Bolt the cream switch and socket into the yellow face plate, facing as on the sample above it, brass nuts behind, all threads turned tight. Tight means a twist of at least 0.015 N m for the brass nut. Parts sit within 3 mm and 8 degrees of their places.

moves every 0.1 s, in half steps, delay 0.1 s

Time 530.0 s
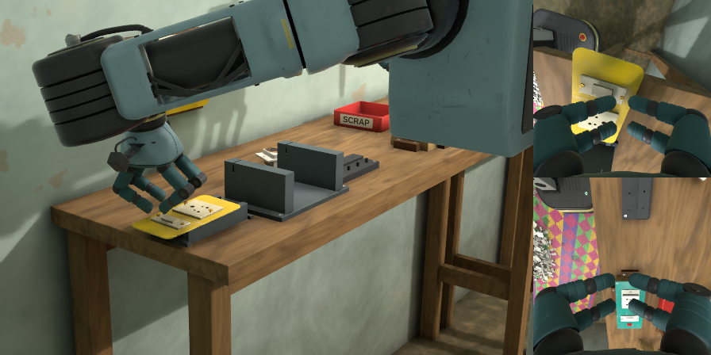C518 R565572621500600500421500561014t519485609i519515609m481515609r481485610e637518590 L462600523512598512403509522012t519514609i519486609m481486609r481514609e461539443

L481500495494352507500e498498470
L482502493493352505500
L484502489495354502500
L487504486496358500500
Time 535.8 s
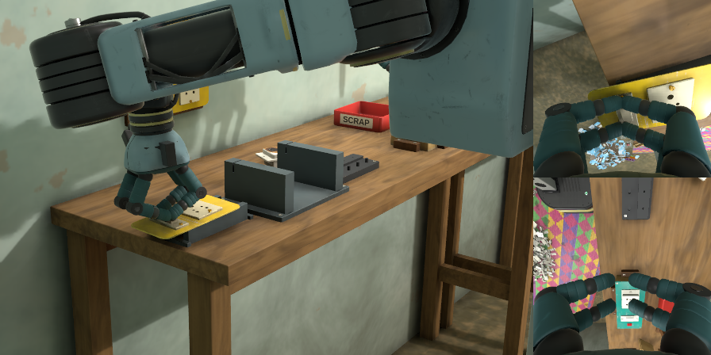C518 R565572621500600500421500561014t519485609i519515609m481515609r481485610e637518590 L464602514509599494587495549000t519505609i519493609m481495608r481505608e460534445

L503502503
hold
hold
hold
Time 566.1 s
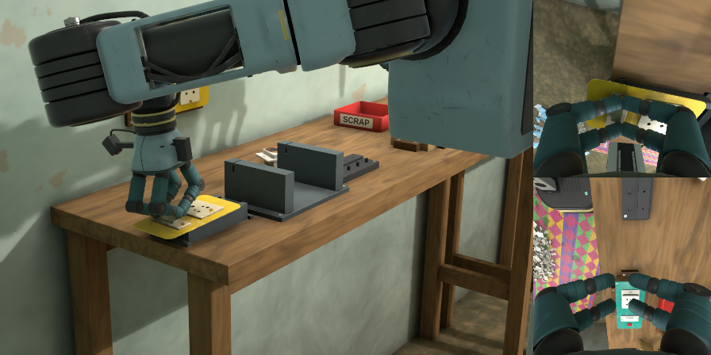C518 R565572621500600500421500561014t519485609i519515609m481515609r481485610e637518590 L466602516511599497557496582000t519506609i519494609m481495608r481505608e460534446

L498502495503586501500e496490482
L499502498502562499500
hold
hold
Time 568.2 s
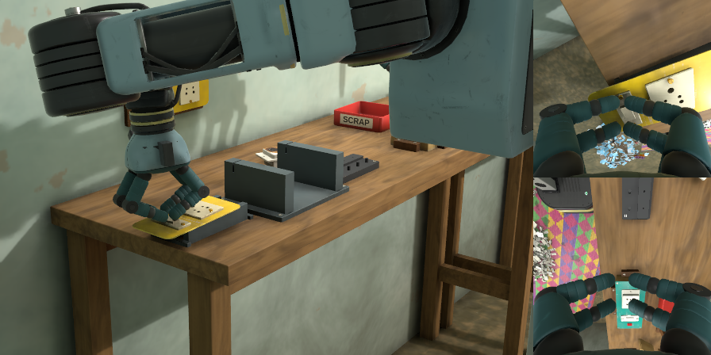C518 R565572621500600500421500561014t519485609i519515609m481515609r481485610e637518590 L464602514509599493588495547010t519513609i519487609m481488609r481512609e459532446

Lt500502500
L503498503500492500500
L506492504498478501500
L506490504498472501500
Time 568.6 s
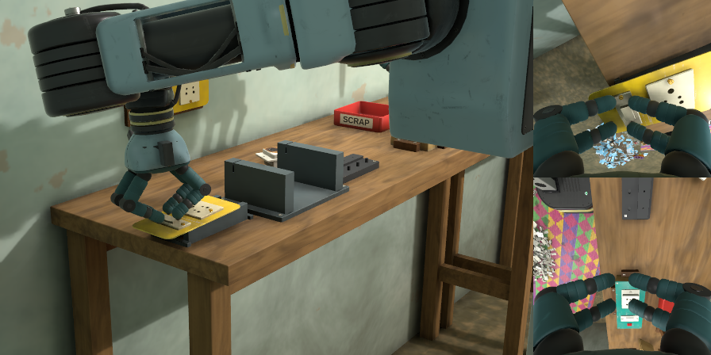C518 R565572621500600500421500561014t519485609i519515609m481515609r481485610e637518590 L464601514509599494585495553012t519514609i519486609m481486609r481514609e459532446

L505494502498478501500
hold
L503500501
hold
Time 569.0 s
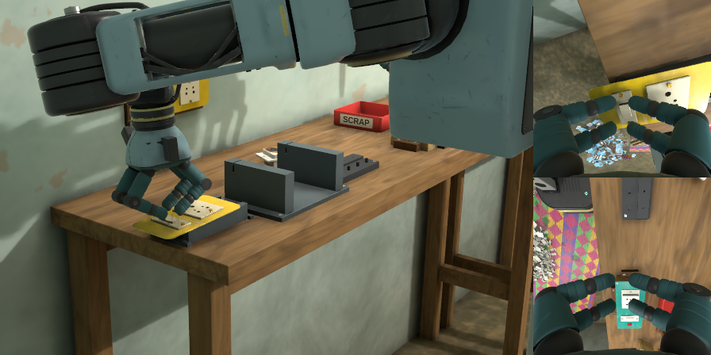C518 R565572621500600500421500561014t519485609i519515609m481515609r481485610e637518590 L465600514510599494581496559012t519514609i519486609m481486609r481514609e459532446

hold
L505500507500454500500
L509500511497410499500
L512500517495376498500
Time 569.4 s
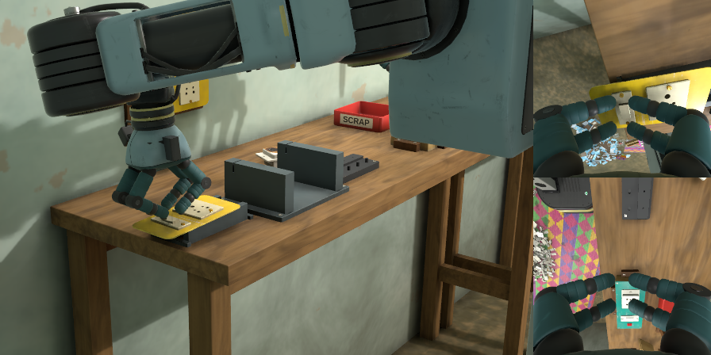C518 R565572621500600500421500561014t519485609i519515609m481515609r481485610e637518590 L465600515511599495568496573012t519514609i519486609m481486609r481514609e459532445

L511500521492362497500
L508500523488356497500
L504502524485354496500
L500502524484354494500e500504491
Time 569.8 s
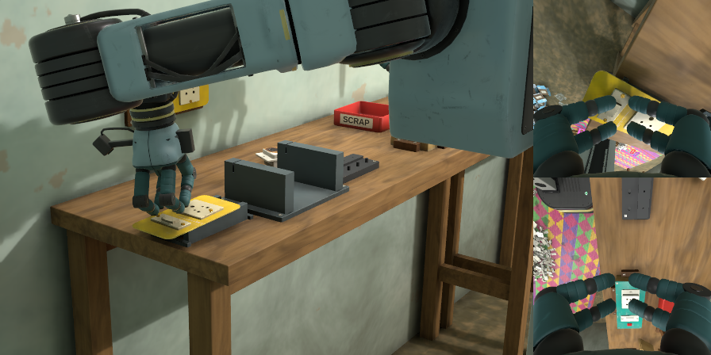C518 R565572621500600500421500561014t519485609i519515609m481515609r481485610e637518590 L466600519515599500486502599012t519514609i519486609m481486609r481514609e460534446

L495502524486354493500e500502485
L489500520490354491500
L486500517492354492500
L481500512496354495500
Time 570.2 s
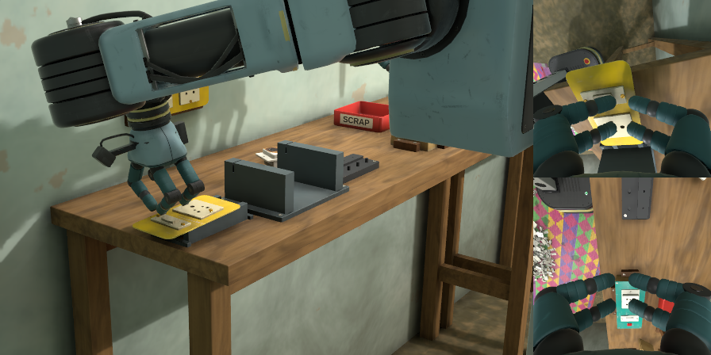C518 R565572621500600500421500561014t519485609i519515609m481515609r481485610e637518590 L464600522517598506425509566012t519514609i519486609m481486609r481514609e460535446

L482502510497354499500
L481502506497354503500
L481500502497354508500
L481500497495354509500
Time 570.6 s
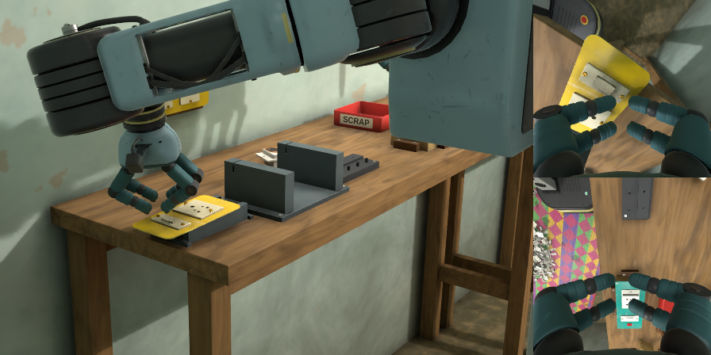C518 R565572621500600500421500561014t519485609i519515609m481515609r481485610e637518590 L461600523507599514401508491012t519514609i519486609m481486609r481514609e460536443

L482502493494352507500
L484502488495352502500e500502485
L487504486495358498500
L493508488497388497500
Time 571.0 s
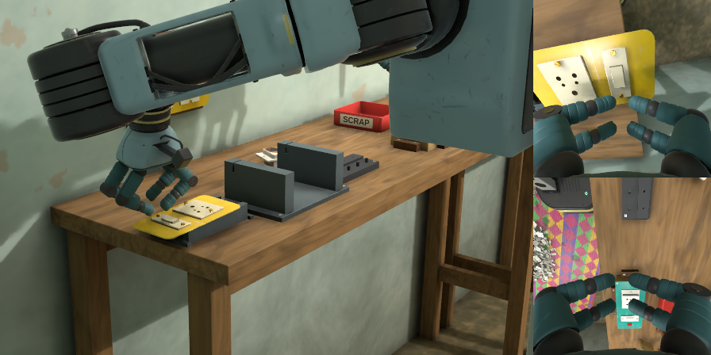C518 R565572621500600500421500561014t519485609i519515609m481515609r481485610e637518590 L457600521494599510438504421012t519514609i519486609m481486609r481514609e460537443

L497512493497422499500
L500510496497456499500
hold
L502504499500492500500
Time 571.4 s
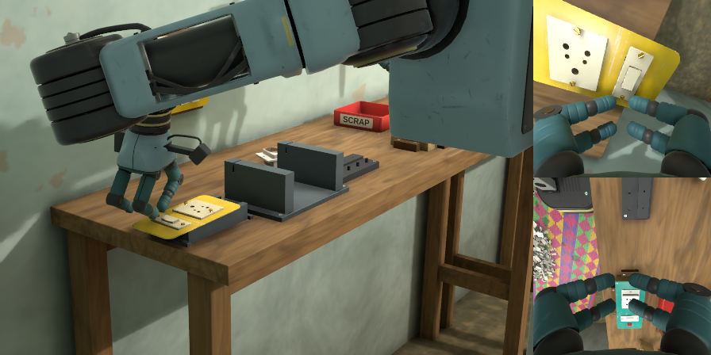C518 R565572621500600500421500561014t519485609i519515609m481515609r481485610e637518590 L457602520492599507469504405012t519514609i519486609m481486609r481514609e461538443

hold
hold
hold
hold
hold
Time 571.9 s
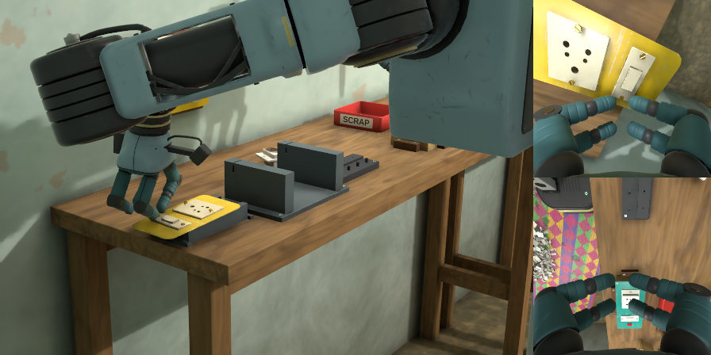C518 R565572621500600500421500561014t519485609i519515609m481515609r481485610e637518590 L456602520492599507469504405012t519514609i519486609m481486609r481514609e461538443

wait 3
Lt500499500i500501500m500501500r500499500
L504502500t500495500i500505500m500505500r500495500
hold
Lt500495500i500505500
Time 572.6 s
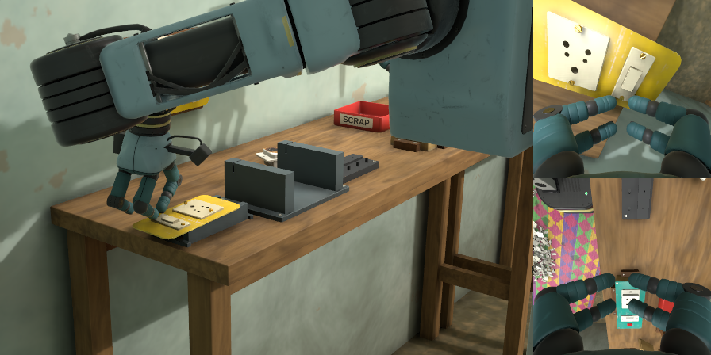C518 R565572621500600500421500561014t519485609i519515609m481515609r481485610e637518590 L457602520492599507469504405006t519511609i519489609m481489609r481511609e461538443

Lt500495500i500505500m500505500r500495500
Lt500495500i500505500m500505500r500495500
Lt500496500i500505500
Lt500498498i500503498m500503498r500497498
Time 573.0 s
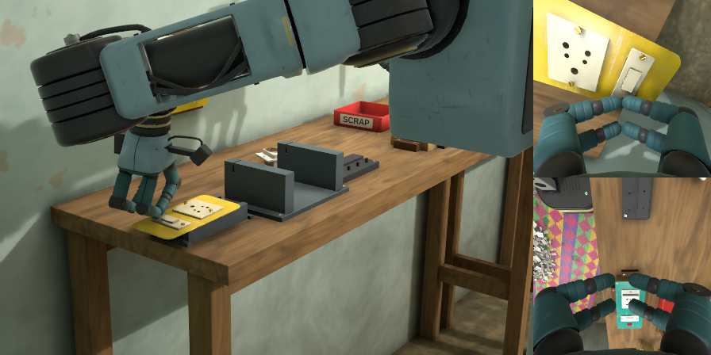C518 R565572621500600500421500561014t519485609i519515609m481515609r481485610e637518590 L457602520492599507469504405000t519506609i519493609m481493609r481506609e461538443

Lt500493494i500511492m500510492r500490492
L503504503t500489491i500516486m500516486r500484486
Lt500488490i500517484m500516485r500484485
L506502504
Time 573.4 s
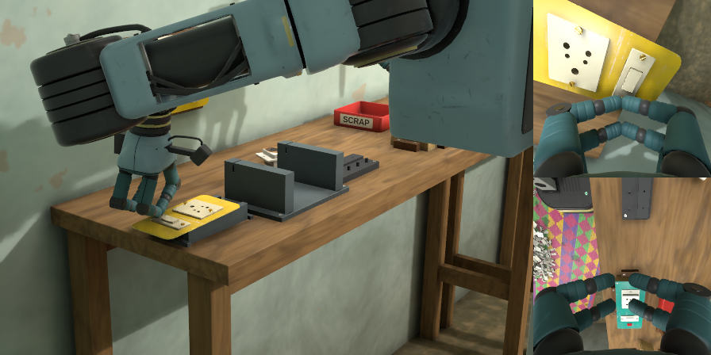C518 R565572621500600500421500561014t519485609i519515609m481515609r481485610e637518590 L457602520492599507469504405000t519506609i519494609m481495608r481505608e461538443

L506504504
hold
hold
L508502509500528500500
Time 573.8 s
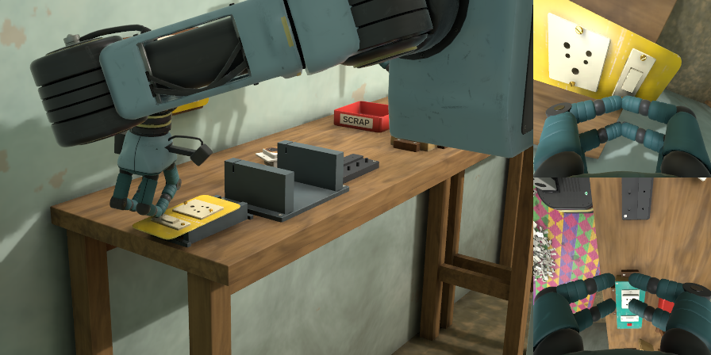C518 R565572621500600500421500561014t519485609i519515609m481515609r481485610e637518590 L457602520492599507469504405000t519506609i519494609m481495608r481505608e461538443

L511502515501554502500
L514502518502576504500
L516502517503584503500
L516502517503588503500
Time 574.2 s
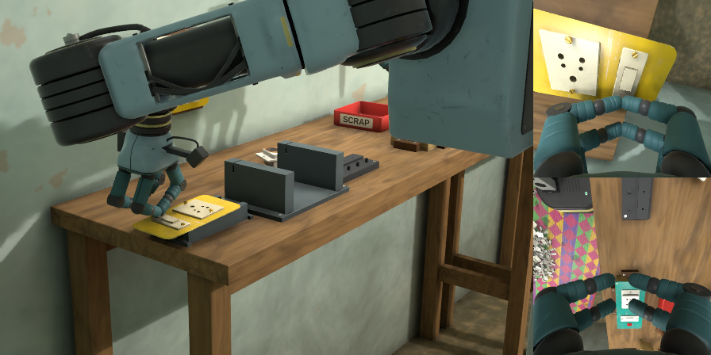C518 R565572621500600500421500561014t519485609i519515609m481515609r481485610e637518590 L458602521493599510444504417000t519505609i519494609m481495608r481505608e461538444

L515502515503584503500
L514502511503562503500
hold
hold
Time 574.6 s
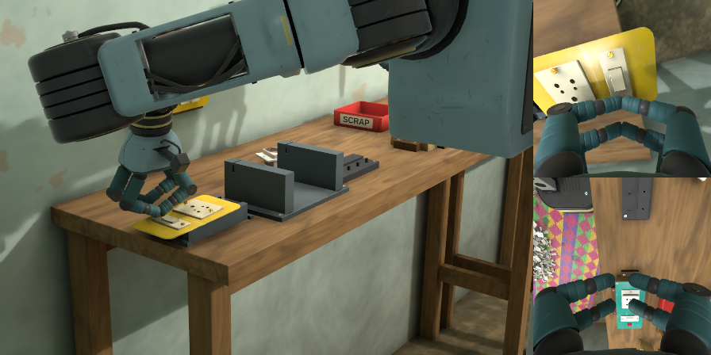C518 R565572621500600500421500561014t519485609i519515609m481515609r481485610e637518590 L459602523497599513415504448000t519506608i519494609m481495608r481505608e460537443

hold
hold
hold
hold
hold
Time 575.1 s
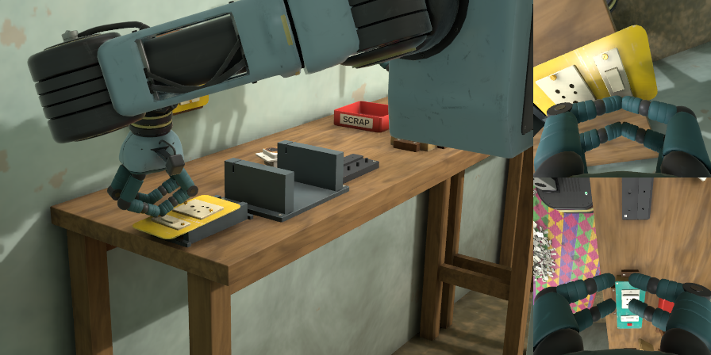C518 R565572621500600500421500561014t519485609i519515609m481515609r481485610e637518590 L459602523497599513414504450000t519506608i519494609m481495608r481505608e460537443

hold
L514502507503544497500
L519502509506590493500e497490477
L525502507505628491500
L528502505505646491500
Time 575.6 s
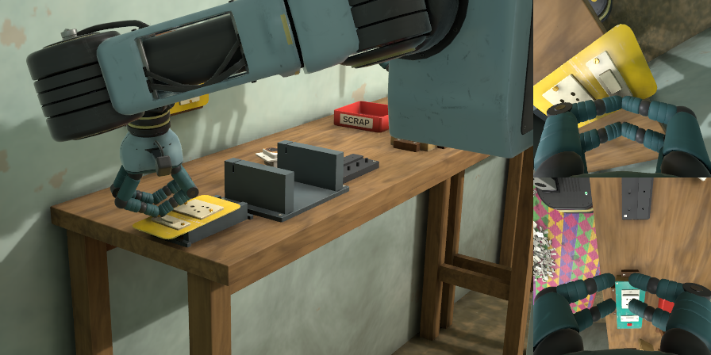C518 R565572621500600500421500561014t519485609i519515609m481515609r481485610e637518590 L461602523507599514400508495000t519506608i519494609m481495608r481505608e460536443

L530502498504654494500
L530502493504656498500
L526502491505658502500
L525502487507658506500
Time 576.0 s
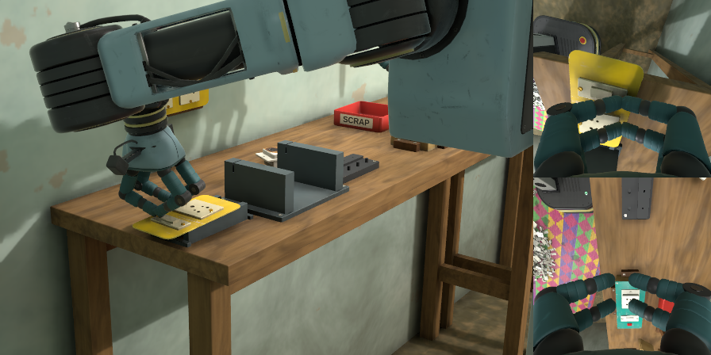C518 R565572621500600500421500561014t519485609i519515609m481515609r481485610e637518590 L465602522516598506424509564000t519506608i519494609m481495608r481505608e460535446

L521502484512652508500
L517504484514646507500
L512504484516636506500
L509504485515626504500
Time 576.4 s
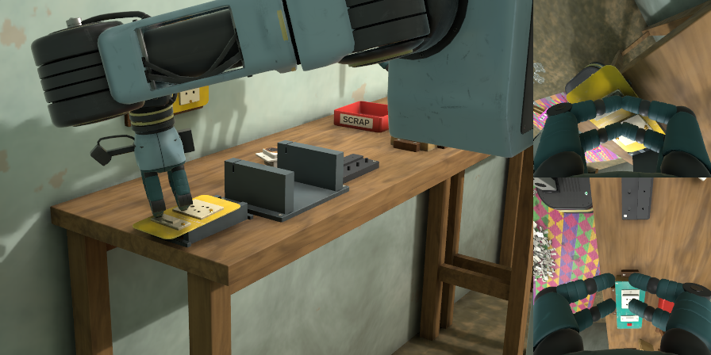C518 R565572621500600500421500561014t519485609i519515609m481515609r481485610e637518590 L466602518514599500503500600000t519505608i519494609m481495608r481505608e460534447

L505504487512616503500
L504504489509608500500
L502504490505602502500
L500502491503598501500e496488486
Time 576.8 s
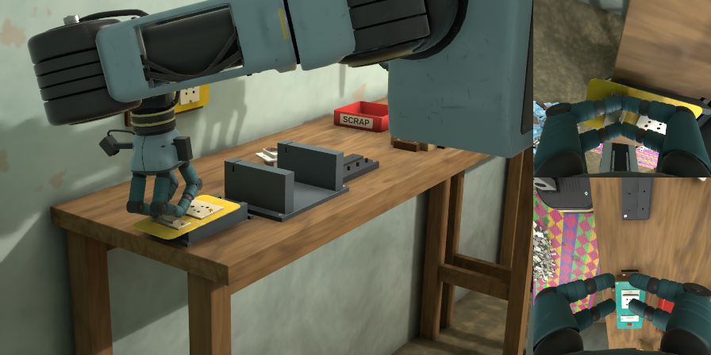C518 R565572621500600500421500561014t519485609i519515609m481515609r481485610e637518590 L465602516511599497558496582000t519505608i519493609m481495608r481505608e460534446

L499502492503594501500e495486485
L498502495503586501500
L501502497503562501500
L503502501502536499500
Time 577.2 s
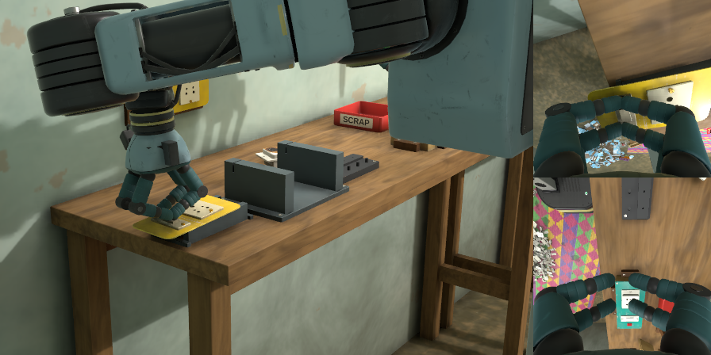C518 R565572621500600500421500561014t519485609i519515609m481515609r481485610e637519590 L464602515509599494585495553000t519505609i519493609m481495608r481505608e459532446

L505502502
hold
hold
hold
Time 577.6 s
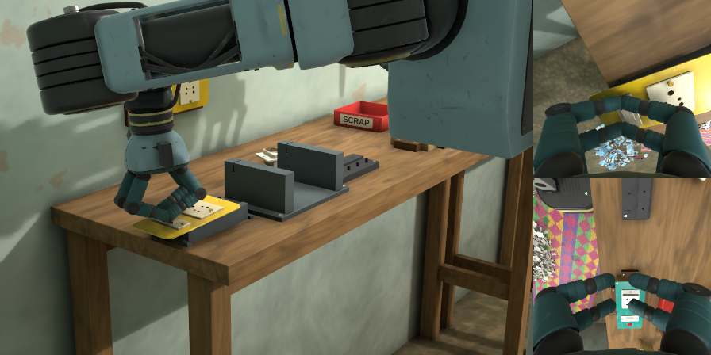C518 R565572621500600500421500561014t519485609i519515609m481515609r481485610e637519590 L464602514509599494588495548000t519505609i519493609m481495608r481505608e459532446

hold
hold
L504502500
L504502498
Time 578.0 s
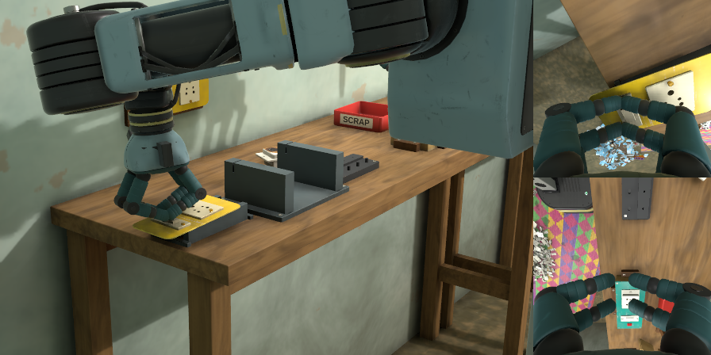C518 R565572621500600500421500561014t519485609i519515609m481515609r481485610e637519590 L464602514509599494588495548000t519505609i519493609m481495608r481505608e459532446

hold
hold
hold
Lt500492493i500514488m500512490r500488490
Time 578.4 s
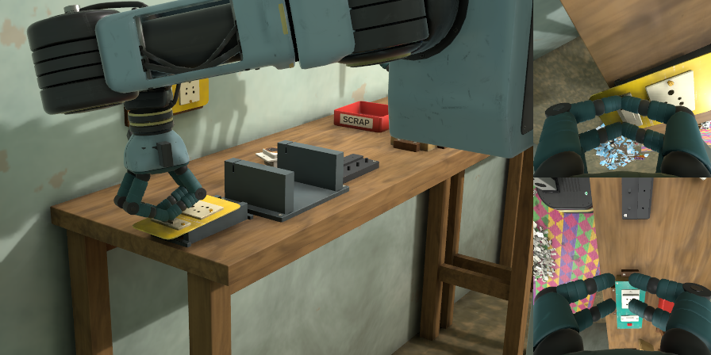C518 R565572621500600500421500561014t519485609i519515609m481515609r481485610e637519590 L464602514509599494588495547000t519505609i519493609m481495608r481505608e459532446

Lt500497498i500505496m500504497r500496497
Lt500501500i500499500m500499500r500501500
Lt500503500i500496500m500497500r500503500
Lt500506500i500494500m500495499r500505499
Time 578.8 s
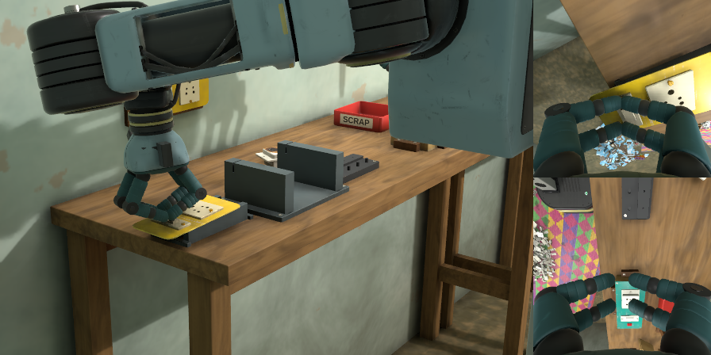C518 R565572621500600500421500561014t519485609i519515609m481515609r481485610e637519590 L464602514509599494588495547000t519505608i519492609m481493609r481507609e459532446

Lt500510500i500494500m500494500r500507500
Lt500511501i500494501
Lm500496501
L503500501498498501500t500503501
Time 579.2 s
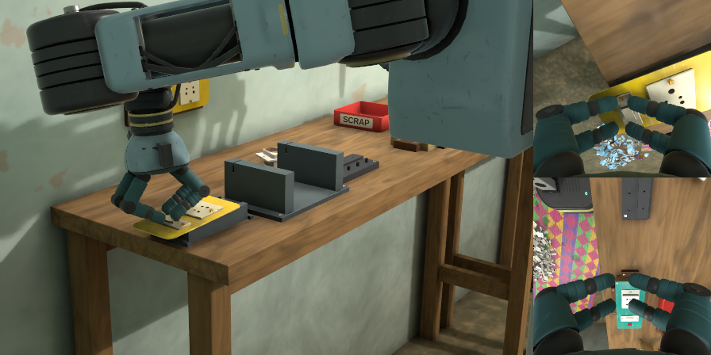C518 R565572621500600500421500561014t519485609i519515609m481515609r481485610e637519590 L464602514509599494588495547013t519516609i519486609m481487609r481513609e459532446

L503494501498486501500t500499500i500499500
L505490502498472501500t500498500r500501500
L505490502498474501500
L505494502
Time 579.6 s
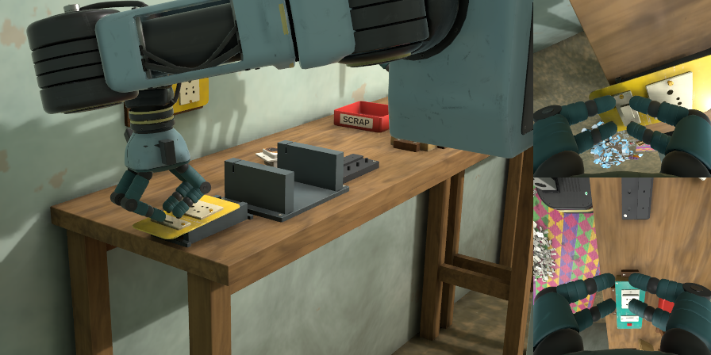C518 R565572621500600500421500561014t519485609i519515609m481515609r481485610e637519590 L464601514509599494582496557013t519515609i519485609m481486609r481514609e459531445

hold
hold
hold
hold
L507502506500454500500
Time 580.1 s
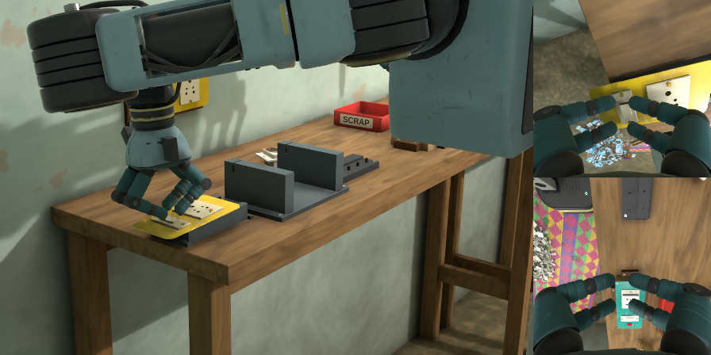C518 R565572621500600500421500561014t519485609i519515609m481515609r481485610e637519590 L465600514510599494581496558013t519515609i519485609m481486609r481514609e459531445

L510500513497408499500
L512500519495374498500
L510500522492362497500
L508502523488356497500
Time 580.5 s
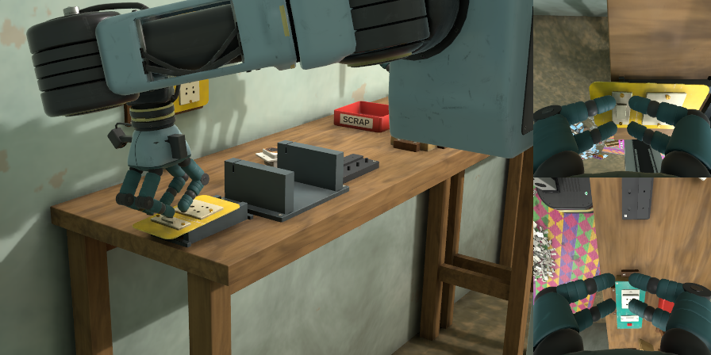C518 R565572621500600500421500561014t519485609i519515609m481515609r481485610e637519590 L466600516513599498536497593013t519515609i519485609m481486609r481514609e459533445

L504500524485354496500
L500500524484354494500
L495500524485354491500e500502485
L491502519490354491500
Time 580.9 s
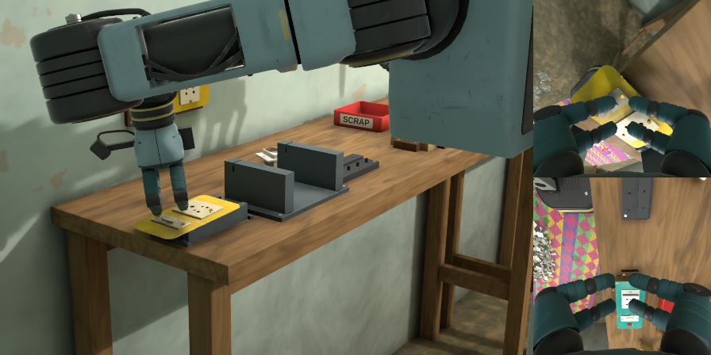C518 R565572621500600500421500561014t519485609i519515609m481515609r481485610e637519590 L466600520516599502457505590013t519515609i519485609m481486609r481514609e460534447

L488502516494354492500
L483502512496354495500
L481500511497354499500
L481500506497354503500
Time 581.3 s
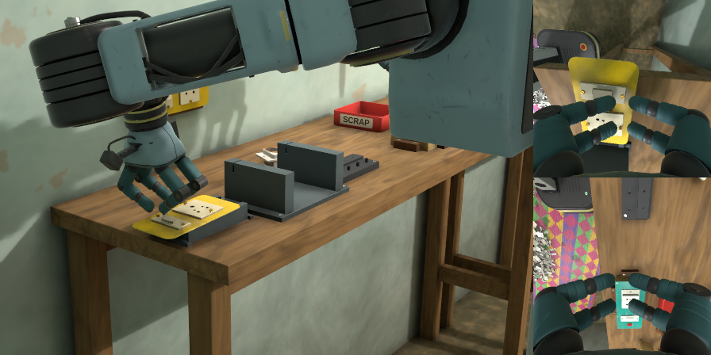C518 R565572621500600500421500561014t519485609i519515609m481515609r481485610e637518590 L463600522515598510409509540013t519515609i519485609m481486609r481514609e460535444

L481502502496354506500
L481502497494354507500
L482502493494352507500
L484502488495352502500e500502480
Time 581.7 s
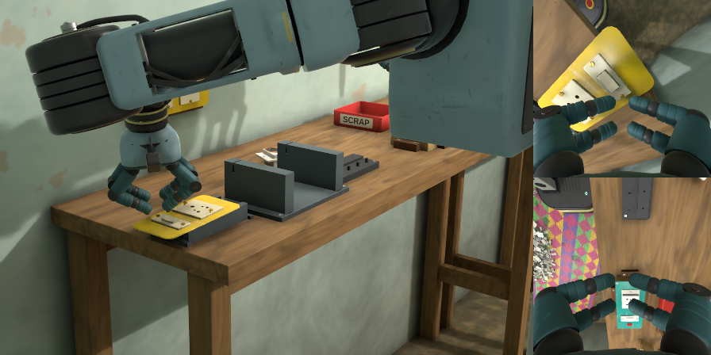C518 R565572621500600500421500561014t519485609i519515609m481515609r481485610e637518590 L459600523501599514408506462013t519515609i519485609m481486609r481514609e460536442

L487502486496358500500
L493508488497388497500
L496512491497422499500
L500512496497456499500
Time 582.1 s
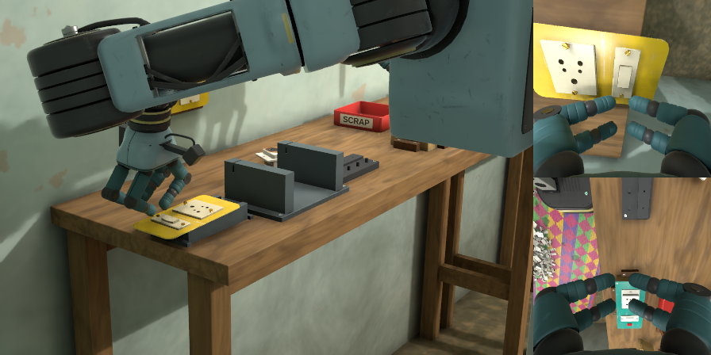C518 R565572621500600500421500561014t519485609i519515609m481515609r481485610e637518590 L457601520492599508461504408013t519515609i519485609m481486609r481514609e460537443

hold
L503504501500492500500
hold
hold
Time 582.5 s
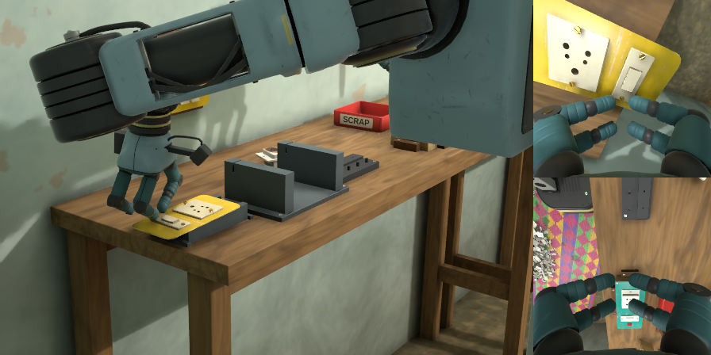C518 R565572621500600500421500561014t519485609i519515609m481515609r481485610e637518590 L457602520492599507469504405013t519515609i519485609m481486609r481514609e461537443

Li500501500
hold
hold
hold
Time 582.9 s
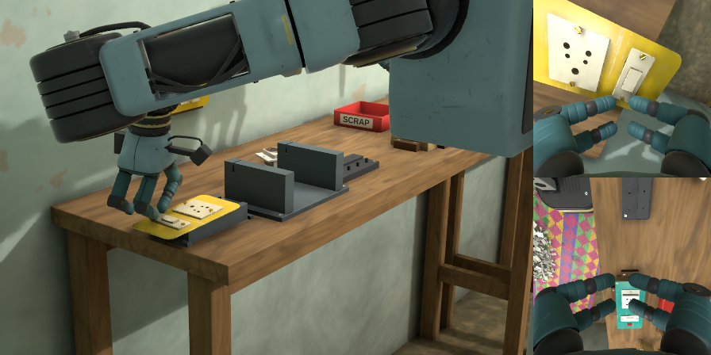C518 R565572621500600500421500561014t519485609i519515609m481515609r481485610e637518590 L457602520492599507469504405012t519515609i519486609m481486609r481514609e460537443

hold
Lt500495500i500504500m500505500r500495500
hold
Li500504500
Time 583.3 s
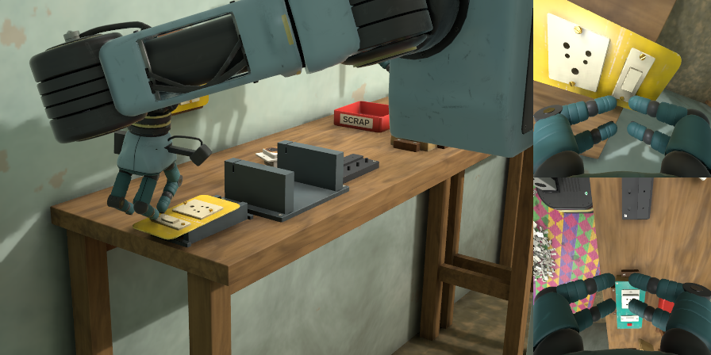C518 R565572621500600500421500561014t519485609i519515609m481515609r481485610e637518590 L457602520492599507469504405006t519511609i519489609m481489609r481511609e460537443

Lt500495500i500504500m500505500r500495500
Lt500495500i500504500m500505500r500495500
Li500504500m500505500
Lt500498500m500501500r500498500
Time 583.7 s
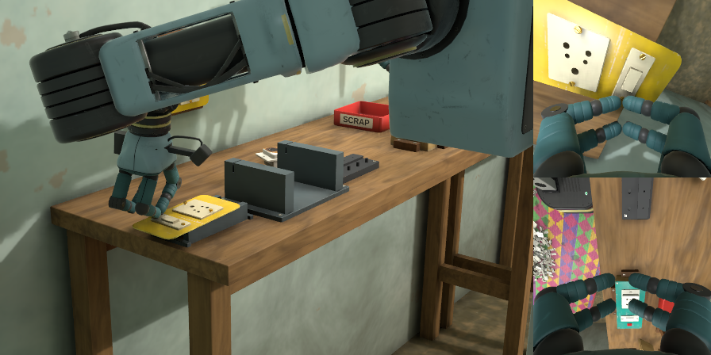C518 R565572621500600500421500561014t519485609i519515609m481515609r481485610e637518590 L457602520492599507469504405000t519507609i519492609m481493609r481507609e460537443

Lt500496497i500507496m500507495r500493495
Lt500492493i500513490m500513489r500487489
Lt500490491i500515487m500515486r500485486
hold
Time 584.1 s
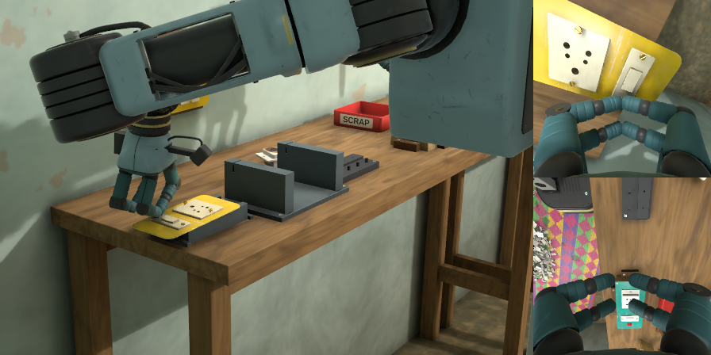C518 R565572621500600500421500561014t519485609i519515609m481515609r481485610e637518590 L457602520492599507469504405000t519506609i519494609m481495608r481505608e460537443

Lm500514487r500486487
Li500515486
Lt500490491m500515487r500485487
hold
Lt500489491i500516485m500515486
Lr500485486
L503502503
L506502504
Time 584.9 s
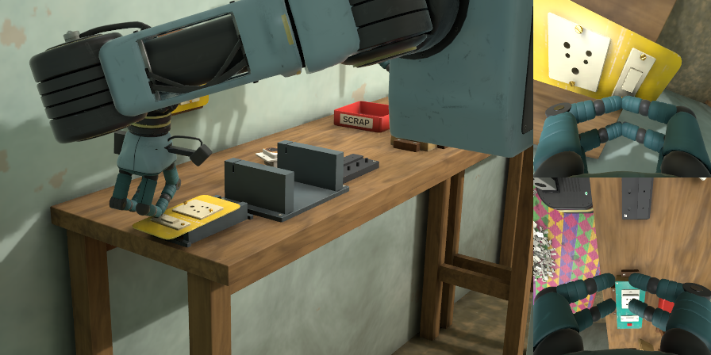C518 R565572621500600500421500561014t519485609i519515609m481515609r481485610e637518590 L457602520492599507469504405000t519506609i519494609m481495608r481505608e460537443

hold
L507502506
hold
hold
